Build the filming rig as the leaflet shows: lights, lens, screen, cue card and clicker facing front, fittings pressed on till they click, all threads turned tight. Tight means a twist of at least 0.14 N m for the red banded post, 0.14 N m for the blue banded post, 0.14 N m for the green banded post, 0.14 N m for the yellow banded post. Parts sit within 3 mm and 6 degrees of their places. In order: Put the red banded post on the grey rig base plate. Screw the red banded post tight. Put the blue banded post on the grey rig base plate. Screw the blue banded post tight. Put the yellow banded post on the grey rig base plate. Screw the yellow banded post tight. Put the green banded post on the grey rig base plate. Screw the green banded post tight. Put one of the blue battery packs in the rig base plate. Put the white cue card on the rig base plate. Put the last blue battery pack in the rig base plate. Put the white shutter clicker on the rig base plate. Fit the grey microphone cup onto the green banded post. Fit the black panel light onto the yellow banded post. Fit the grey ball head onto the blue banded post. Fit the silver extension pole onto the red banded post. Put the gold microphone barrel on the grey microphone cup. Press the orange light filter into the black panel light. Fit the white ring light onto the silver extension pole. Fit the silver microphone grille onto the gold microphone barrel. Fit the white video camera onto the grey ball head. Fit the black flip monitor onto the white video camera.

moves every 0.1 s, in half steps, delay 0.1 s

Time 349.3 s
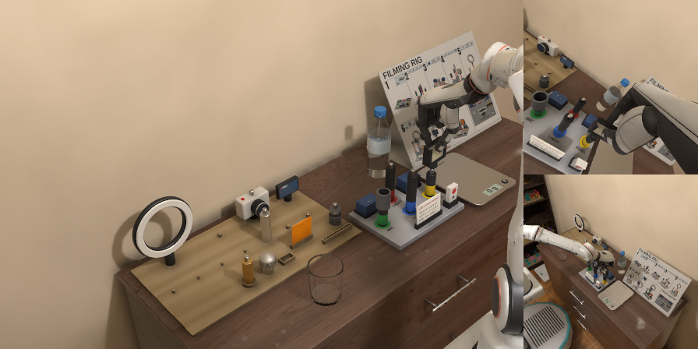C534 R596721607498600502438497578000t522551674i523581676m510564589r486560580l469559572e607625486

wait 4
R500500498500504500500
R500500498500506502500
R500500498498504502500
R500502498498504502500
R500504498
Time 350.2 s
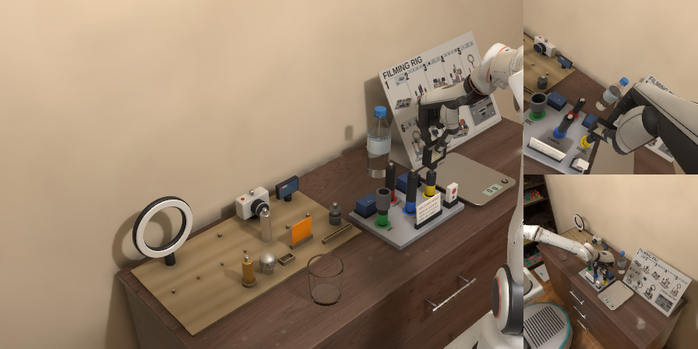C534 R596721607497600502440497580000t522551674i523581676m510564589r486560580l469559572e607625486

R500506498
R500506498
R500506498
R500502498
R500500498t507542480r499501499
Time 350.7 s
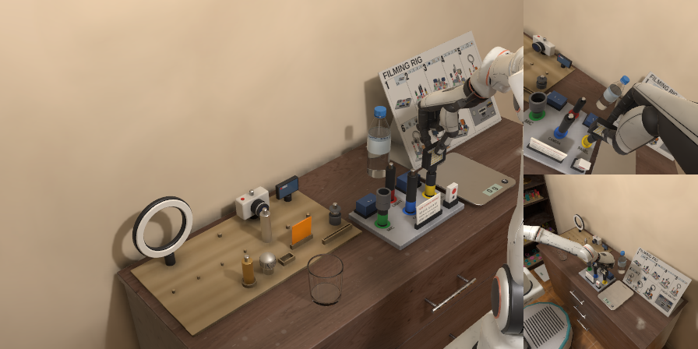C534 R596723607496600501441497581000t522551674i523581676m510564589r486560580l469559572e607625486

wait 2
R500508498
R500516498
R500524498
R500528498
R500534496
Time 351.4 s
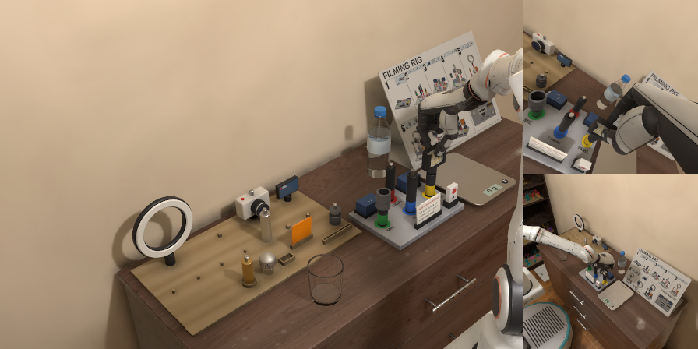C534 R596725607496600502441496581000t522551674i523581676m510564589r485561579l469559572e607626487

R500532498t505542480
R500532498
hold
R500532498
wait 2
R500524498
R500514498
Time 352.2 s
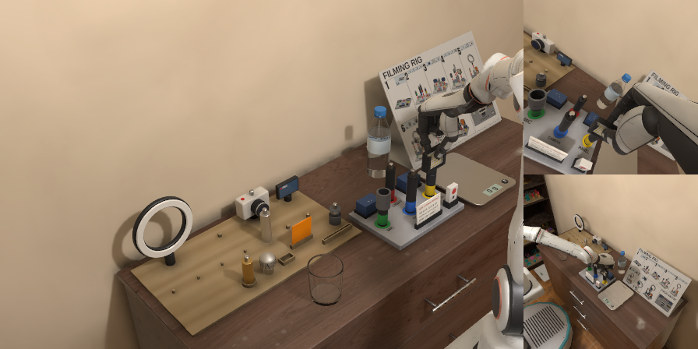C534 R596726607496600503441495581000t522552674i523581676m510564589r485561579l469559572e607626487

R500506498
R500498498
R500496498
hold
hold
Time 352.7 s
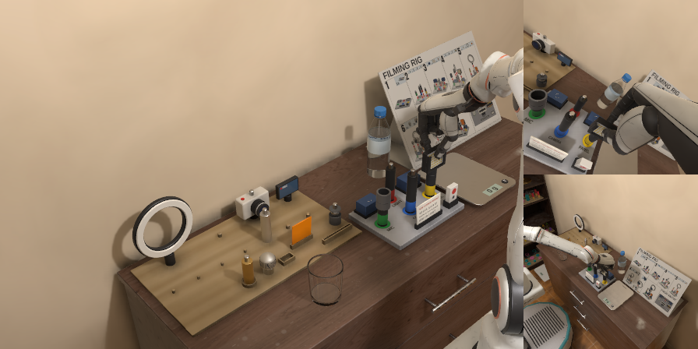C534 R596726607496600502441496581000t521551674i523581676m510564589r485561579l469559572e607626487

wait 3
R500500498
R500502498t504532487i506468485
Rt501511496i502489496
Rt500499500i500501500l500500501
Rt500499500i499501500l500500501
Rt500499500i499501500l501500500
Rt500498500i499502500l501500500
Rt500493500i500506500m500499502r500499502l501499501
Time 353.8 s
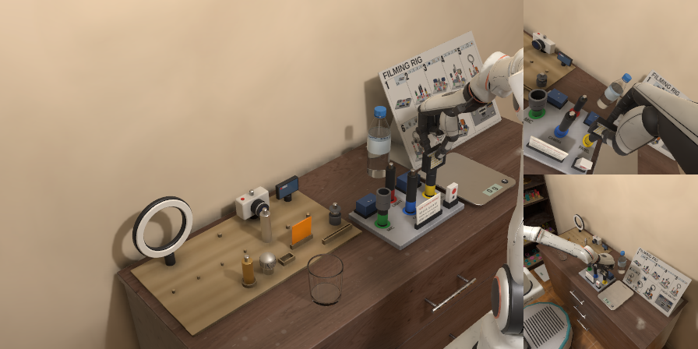C534 R596726607496600502441496581004t521549675i522584677m510564589r485561579l468559573e607626487

Rt500489501i499512500m499501505l500500504
Ri499509501m499499507r501497508l500499505
Rt500495501m499498511r500498506l502496506
Rt500499501r500499504l502497507
Rm500501505r500500503
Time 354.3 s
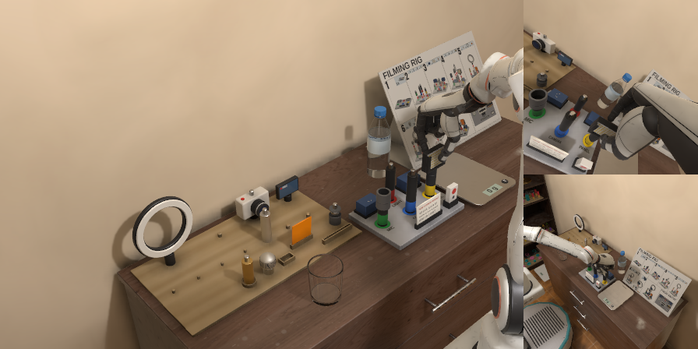C534 R596726607496600502441496581020t521538676i521596678m509563597r486558586l469557578e607626487

Rm500500503r500500503l500501504
Rm500500503r500500503l500500503
Rr500500503
R500496498m500500502r500500503
R500486498
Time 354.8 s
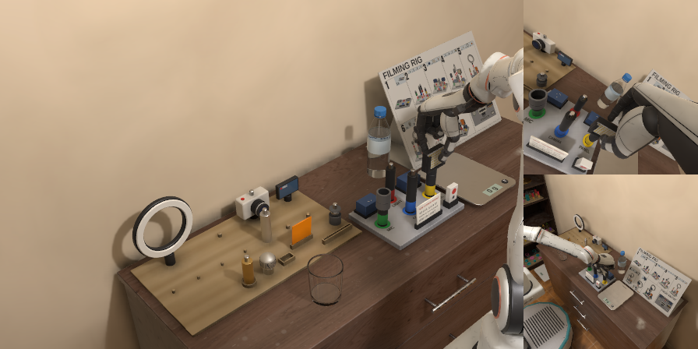C534 R596726607496600502441496581019t521538676i522596678m509562604r486558592l469555585e607626487

R500474498500502500500
R496456496
R488448495500504500500r500499501
R469454488500514498500
R448474480500522498500t500496500i500503500
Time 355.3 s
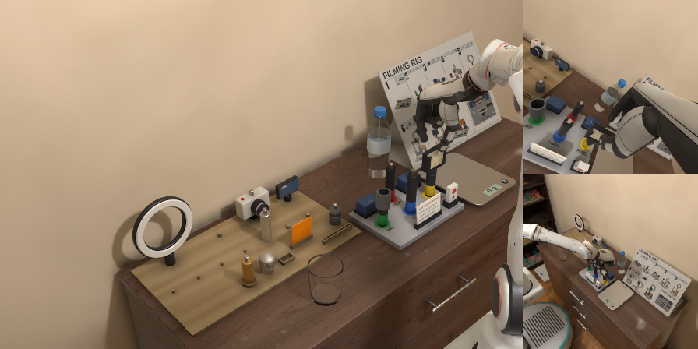C534 R594717606496600502444496583019t521538676i522595678m509561605r486557594l469555585e606624484

R434494475500528498500t500495500i500504500
R426506474500532498500t500498500i500502500
R428512476500532498500t500498500i499502500
R434516477500528500500
R440518479500526500500
